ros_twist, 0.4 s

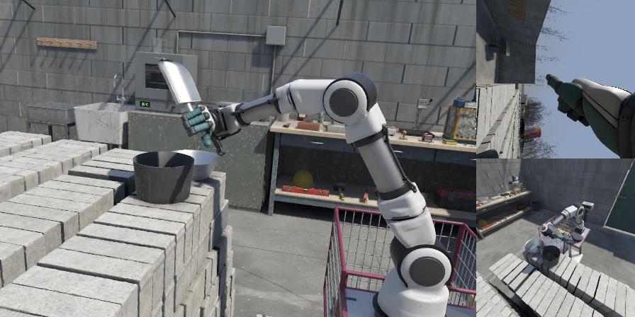R 357 -699 1297, 78 -59 -23, 60 59 54, 0, tips 70 93 80, 22 41 62, 6 39 53, -12 41 47. Camera 1179 -399 1481, -95 -17 -26, -20 98 7

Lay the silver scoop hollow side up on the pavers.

twist: {linear: {x: 0.000, y: 0.000, z: 0.000}, angular: {x: 0.00, y: 0.00, z: 0.00}}
gripper: {position: 0.000}
thumb: {thumb_x: 0.000, thumb_y: 0.000, thumb_z: 0.000}
index: {index_x: 0.000, index_y: 0.000, index_z: 0.000}
middle: {middle_x: 0.000, middle_y: 0.000, middle_z: 0.000}
ring: {ring_x: 0.000, ring_y: 0.000, ring_z: 0.000}
